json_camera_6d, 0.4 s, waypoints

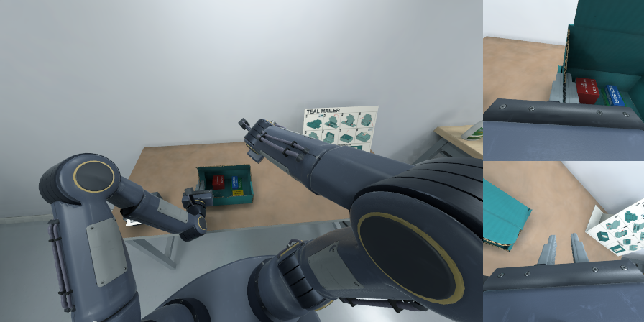R 91 -41 617, 18 8 98, 66 -75 -6, 25. L -178 98 708, -10 -53 84, 99 -9 6, 2. Base. Head -20 46. Camera 699, 0 -69 -73
{"right": {"position": [0.091, -0.041, 0.617], "rotation": [-0.732, -0.655, 0.190, 0.656, -0.752, -0.063], "gripper": 0.025}, "left": {"position": [-0.178, 0.098, 0.708], "rotation": [-0.047, -0.844, -0.535, 0.994, -0.091, 0.057], "gripper": 0.002}, "base": [0.000, 0.000, 0.000], "head": [-0.350, 0.811]}

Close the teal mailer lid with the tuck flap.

{"right": {"position": [0.021, -0.062, 0.613], "rotation": [-0.978, -0.185, 0.100, 0.203, -0.953, 0.225], "gripper": 0.062}, "left": {"position": [-0.177, 0.097, 0.709], "rotation": [-0.046, -0.842, -0.537, 0.994, -0.090, 0.055], "gripper": 0.000}, "base": [0.000, 0.000, 0.000], "head": [-0.350, 0.811]}
